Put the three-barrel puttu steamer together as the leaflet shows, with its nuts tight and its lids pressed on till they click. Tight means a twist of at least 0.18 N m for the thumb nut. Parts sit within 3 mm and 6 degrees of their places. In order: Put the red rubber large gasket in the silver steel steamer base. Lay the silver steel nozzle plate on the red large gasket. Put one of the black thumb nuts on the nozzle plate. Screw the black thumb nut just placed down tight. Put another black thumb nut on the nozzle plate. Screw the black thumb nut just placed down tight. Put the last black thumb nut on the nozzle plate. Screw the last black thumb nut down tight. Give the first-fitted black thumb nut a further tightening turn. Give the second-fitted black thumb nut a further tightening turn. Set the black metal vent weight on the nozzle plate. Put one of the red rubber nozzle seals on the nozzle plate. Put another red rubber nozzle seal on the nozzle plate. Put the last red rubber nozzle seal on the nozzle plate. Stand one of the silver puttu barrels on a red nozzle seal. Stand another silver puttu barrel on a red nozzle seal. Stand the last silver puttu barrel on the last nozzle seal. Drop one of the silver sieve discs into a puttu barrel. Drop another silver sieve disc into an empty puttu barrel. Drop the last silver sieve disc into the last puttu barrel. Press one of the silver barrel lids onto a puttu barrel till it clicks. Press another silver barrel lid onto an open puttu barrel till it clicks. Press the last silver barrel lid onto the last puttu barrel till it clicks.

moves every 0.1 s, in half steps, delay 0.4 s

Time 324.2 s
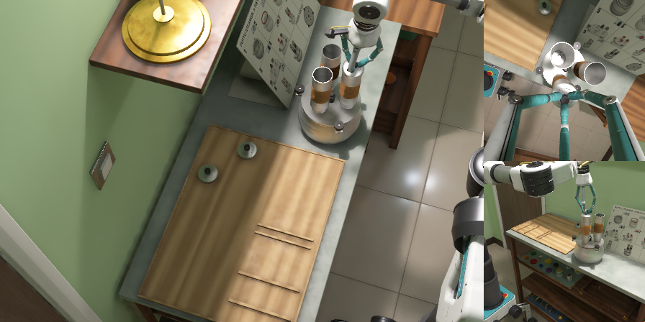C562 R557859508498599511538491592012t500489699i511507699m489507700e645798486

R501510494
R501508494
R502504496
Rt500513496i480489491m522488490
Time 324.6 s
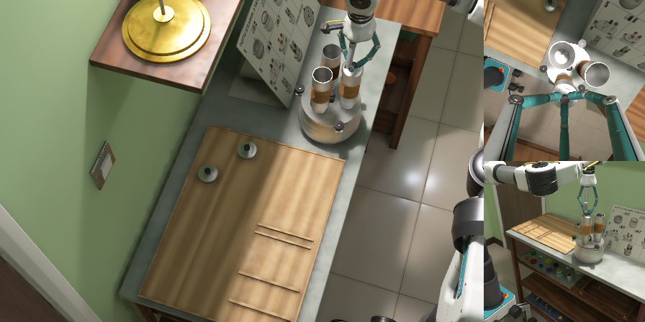C562 R557860509503600502538497592012t500489699i511507699m489507700e641799487

Rt500515495i478488490m524486489
Rt499517494i475487488m527485487
hold
Rm526485488
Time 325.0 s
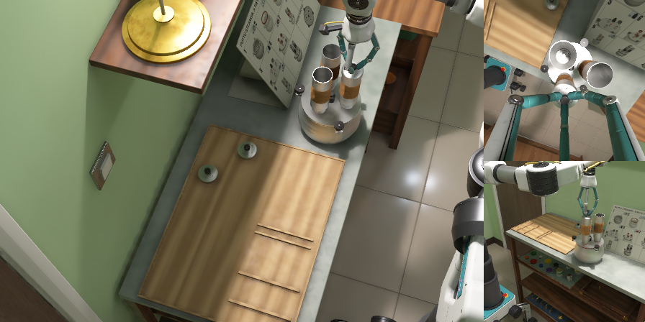C562 R557862508503600501538498592012t500489699i511507699m489507700e641799487

Rt500509497i487493495m513492495
R502498496t500499500i500500501m500500501
R502496496i501500500m499500500
Rt500498500i501501500m499501500
Rt500498500i501501499m499501499
Rt500498500i502501500m498501500
Rt500493500i507503500m494503500
hold
Ri504502500
R500494497
R500482497
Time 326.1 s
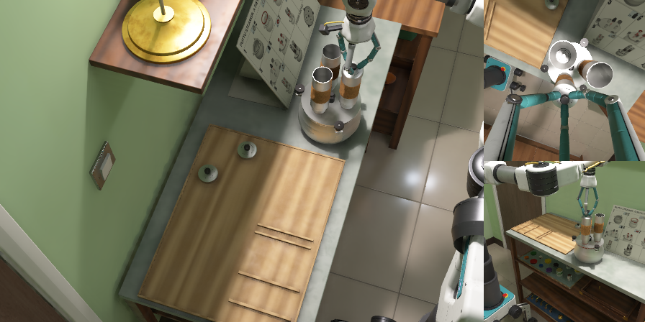C562 R557862508504600501538498592019t500485699i514509699m486508700e641799487

R498462497
R485434494
R465414486500500503500t500498500i501500500
R422428476500498503500
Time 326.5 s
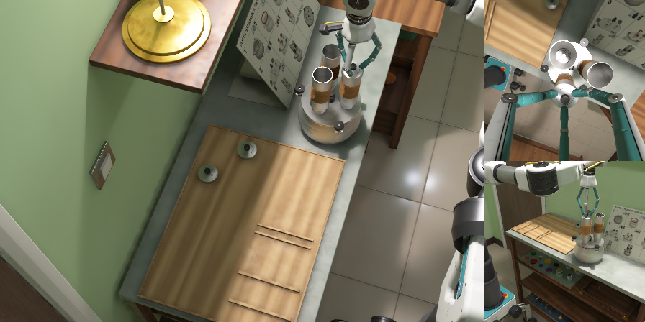C562 R557862508504600501538498592030t500479699i519511699m481511700e641799487

R381462464
R358516456
R353558452500498500500
R365590453e392526503
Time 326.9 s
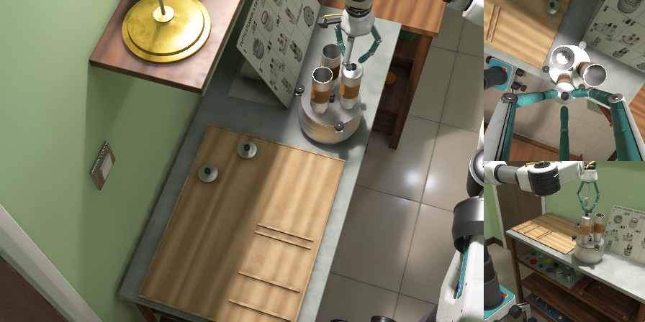C562 R555853508503600501538498592030t500479699i519511699m481511700e638799488

R374606454
R381616456501498504500
R383622457
R388626456
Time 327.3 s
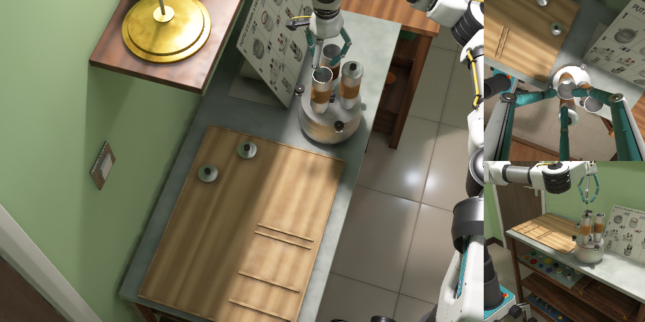C562 R534852502503600500537499593032t500477699i520511699m481511700e617802491

R392628458501498504500
R399634461
R407640465
R423642470500498503500
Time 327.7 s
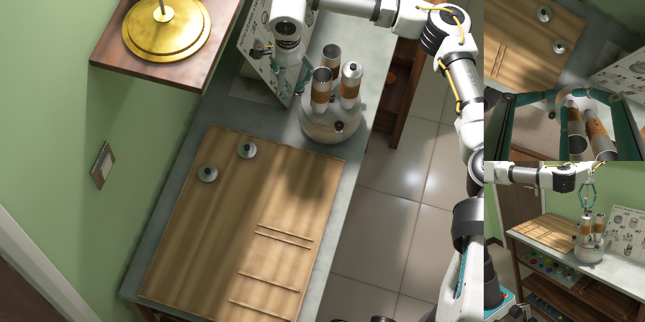C562 R513871496502600500536499593032t500477699i520511699m481511700e600808490

R442640476
R463616483502498503500
R480588490502498503500
R494554495
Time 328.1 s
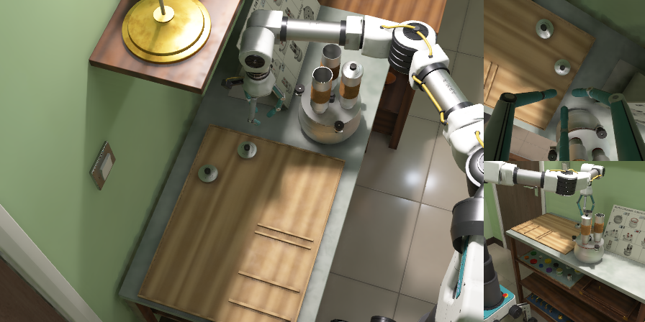C562 R495894490501600500536500593032t500477699i520511699m481511700e583817485

R500530497
hold
R500502497
hold
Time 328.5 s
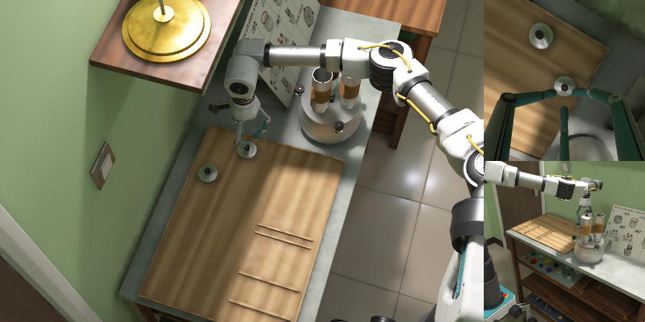C562 R486915487501600500535500594032t500477699i520511699m481511700e574826480

hold
hold
R500512497
R500526497
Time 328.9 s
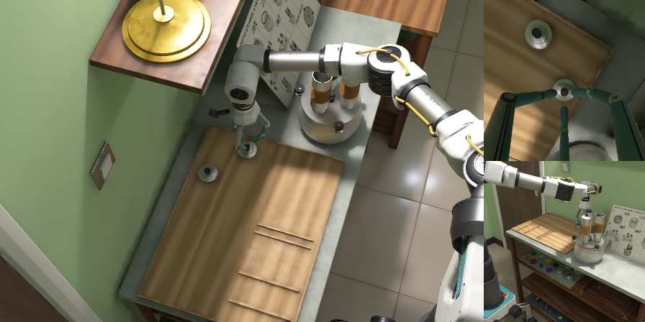C562 R486919487500600500534500594032t500477699i520511699m481511700e573827479

R502538496
R502538496
R503530498
R502518499t500502500i498499500m503498499
R503510498t500504500i496498500m505497499
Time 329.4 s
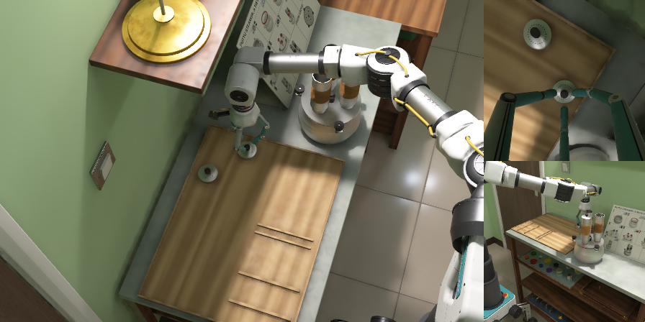C562 R486922487500600500534500594032t500477699i520511699m481511700e573828478

Rm505497500
R502502496t500504500i496498500m504498500
Rt500504500i496498500m504498500
Rt500504500m504498500
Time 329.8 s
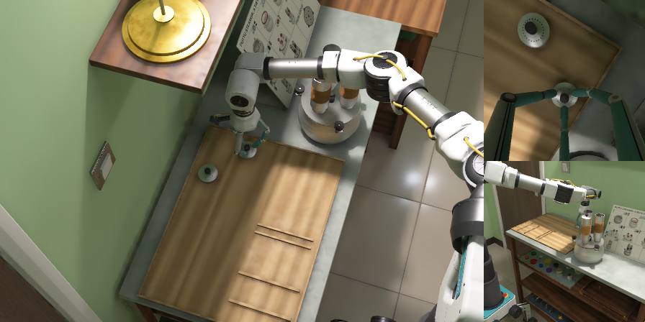C562 R486927487500600500534500594029t500478699i519511699m482510699e572831477

Rt500504500i496498500m504498500
Rt500504500i496498500m504498500
Rt500504500i501500500m499500500
Rt500505498i492495497m509495496
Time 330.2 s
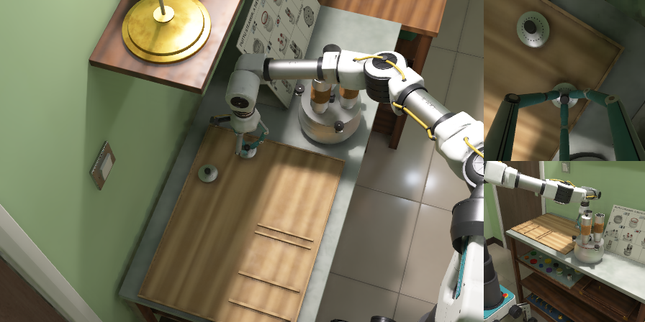C562 R486928487500600500534500594018t500484699i514508699m488507699e572831477

R502498499t500512495i483490493m518490492
R502490499t500517493i475486489m525485488
R502474499m524486489
R508442501500494500500
R519406506498484501500m524487489
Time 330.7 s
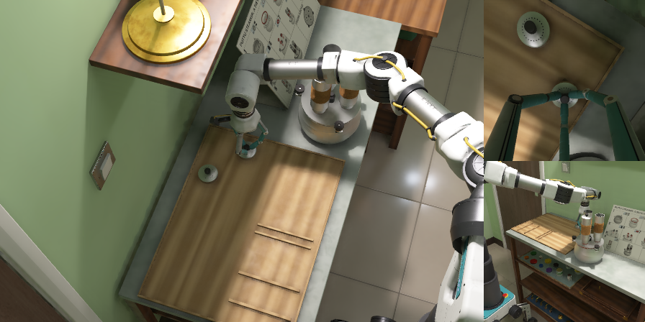C562 R486928486500600500534500594014t500487699i513507699m489507700e572831477

R536374515498476501500
R553352525500470500500
R568344532500466500500
R577342537500464500500
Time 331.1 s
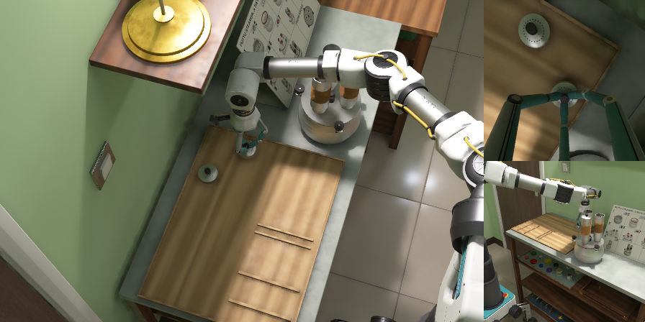C562 R486925487500600500534500594011t500488698i512507699m491505699e573830478

R584344540499464498500
R588346542499464498500
R588346542499464498500
R589348543500464497500
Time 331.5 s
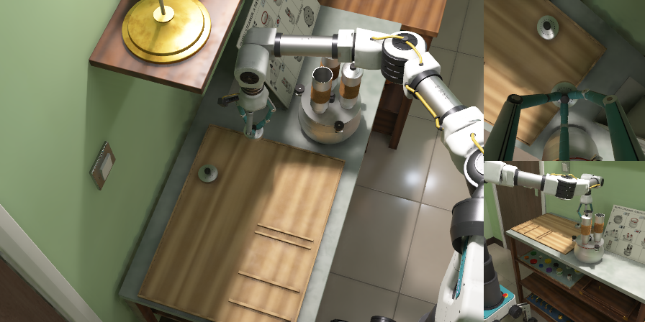C562 R493903491499600500518500598011t500488698i512507699m491505699e583820485

R592350547500464497500
R596354549500464497500i476487489m524488489
R601364559499464498500
R610380571499464498500
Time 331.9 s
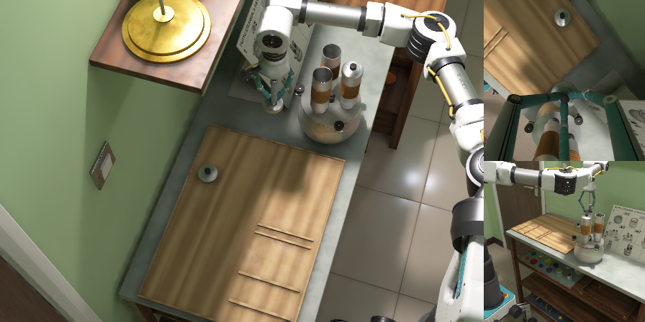C562 R507878498499600500498500600011t500488698i512507699m491505699e597810490

R612420581499466498500
R610474588502466499500
R590520578502470499500
R561548552502476499500
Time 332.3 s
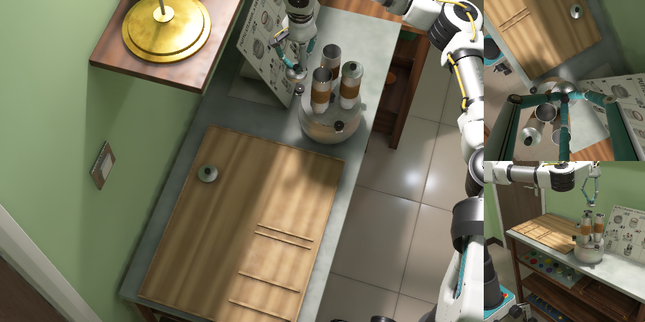C562 R523853506499600500477500597011t500488698i512507699m491505699e609803491

R531548525502484499500
R512536506
R503520498500496500500
R502508496500498500500
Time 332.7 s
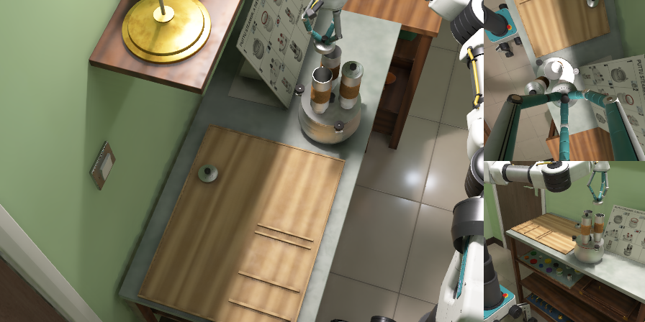C562 R541846520499600500458500591011t500488698i512507699m491505699e621800491

Ri475487488m524489489
hold
R500496497
hold
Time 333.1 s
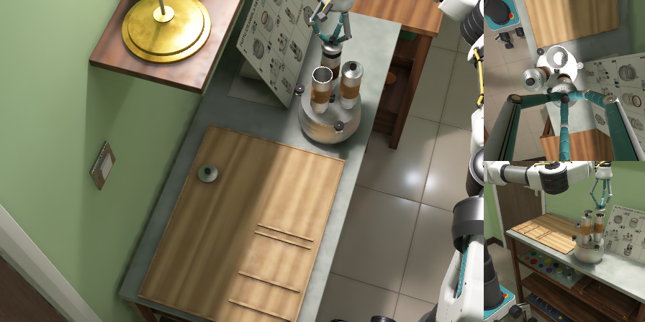C562 R544853524500600500452500588011t500488698i512507699m491505699e625801491

R503496498501500502500
R509502498506500505500
R514508499514500509500
R515514496517500510500
R511518492517500510500
R507518490514500509500
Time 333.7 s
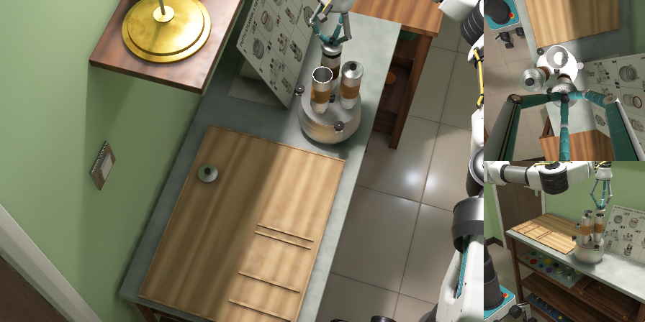C562 R544853524500600500451500587011t500488698i512507699m491506699e625801491

R504514489513500508500
R504510492
R501506494
R500504500501500502500
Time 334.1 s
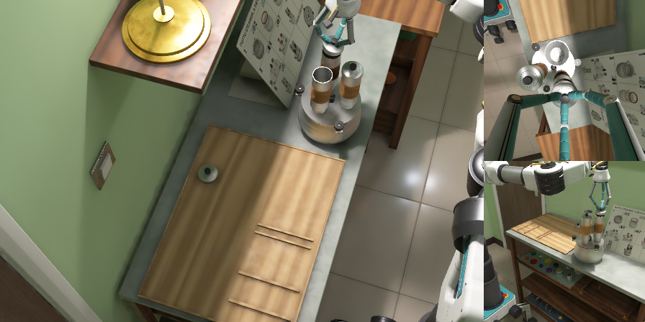C562 R546856525495600508452490587011t500488698i512507699m491506699e632800490

R498502504498500501500
R498502507493500498500t500514495m525490490
R496504508488500494500
R495506506483500490500
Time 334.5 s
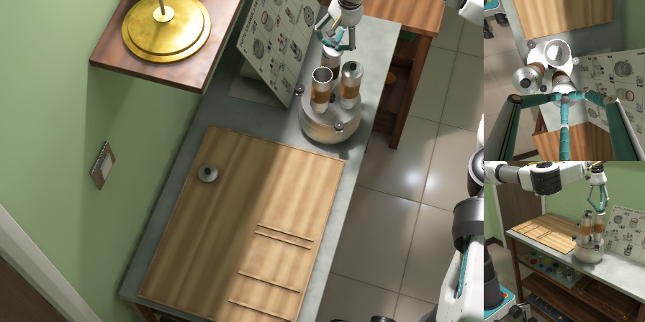C562 R546858524492599514452484586011t500488698i512507699m491506699e637799489

R495508504483500490500
R498512501487500492500m526489488
R502514499
R502516496
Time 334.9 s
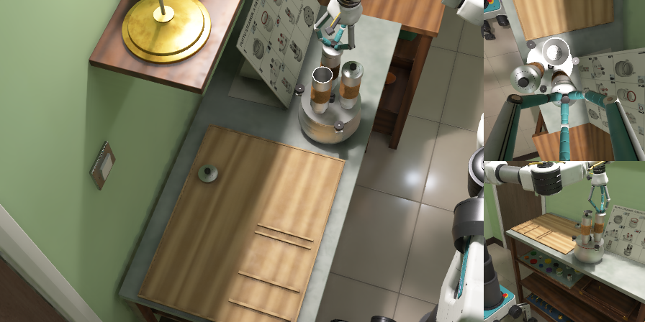C562 R546859525494599510452488587011t500489698i511507699m491506699e633800489

R502516496
hold
hold
Ri477485491
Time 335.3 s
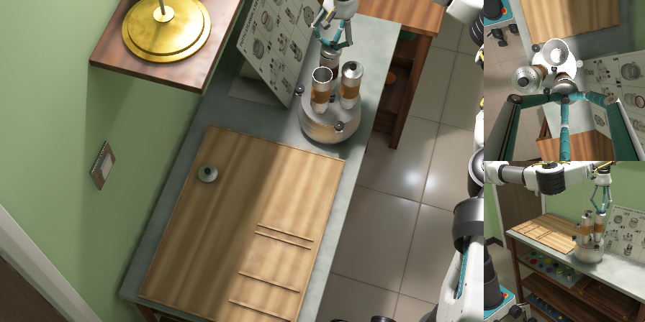C562 R545860526497600502452496587011t500489698i511508698m490507700e629801490

R502514499
hold
Rt500512496i478483490m527489487
R500506497
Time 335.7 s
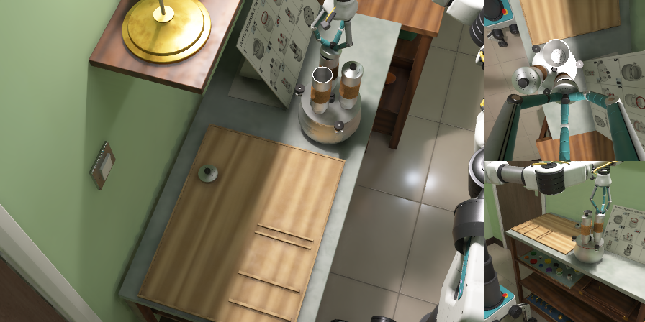C562 R545860525497600502452496587011t500490697i510509697m490507700e629801490

R500492497
R500476497i479483491m528489487
R500462497
R500458497t500513496i477486490m527490487
R501462494i473489489m523489489
R504474495t500511497i474494491m515488493
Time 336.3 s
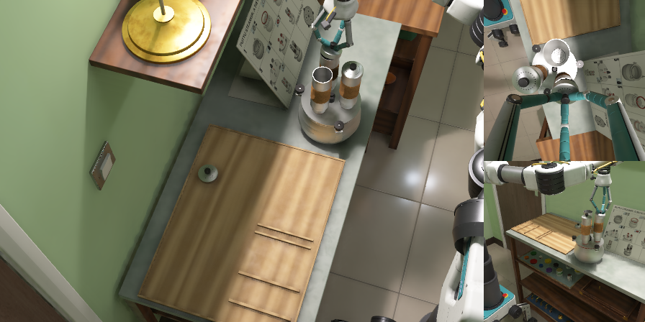C562 R545860525497600502452497587011t500489697i511509698m490506700e629801490

Rt500508498i476498493m510488495
R502492496m510488495
Ri476495492m513489494
Ri480492492m517491492
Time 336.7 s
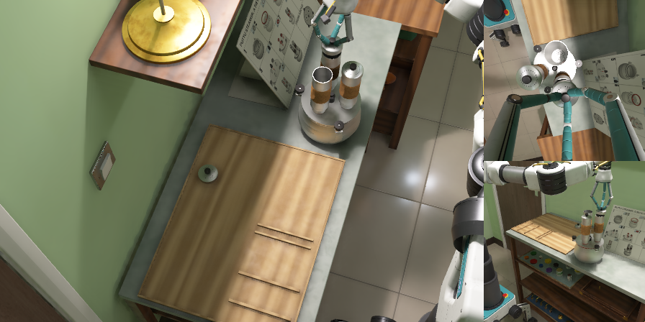C562 R545855526497600502451497587012t500489698i516503699m497509698e628801490

Ri483490493m520493492
R501498494502500499500
R499502488509500496500
R497508480517500493500
